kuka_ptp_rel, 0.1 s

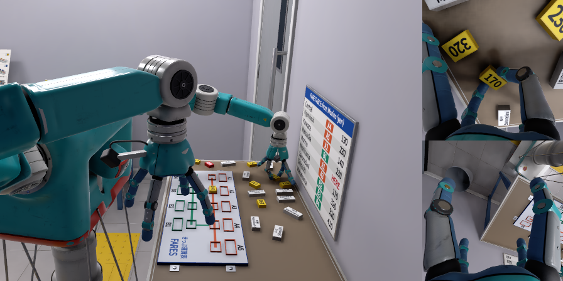R joints 123 92 -94 119 -59 95 153, 367 -331 1118, 0 0 -100, 22 98 0, 126, tips 0 -73 123, 72 0 123, 0 72 123, -72 0 123. L joints 76 51 -81 47 -82 77 -131, 616 420 837, 0 -1 -100, -77 -64 0, 22, tips 0 17 123, 94 0 111, 0 -18 124, -94 0 110. Torso joints 408. Base. Camera 480 -838 1435, -8 93 -35, 99 10 3

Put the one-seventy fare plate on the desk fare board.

L: GRIP(5.9)
L: SET_thumb({thumb_x 0.0, thumb_y -1.2, thumb_z -0.5})
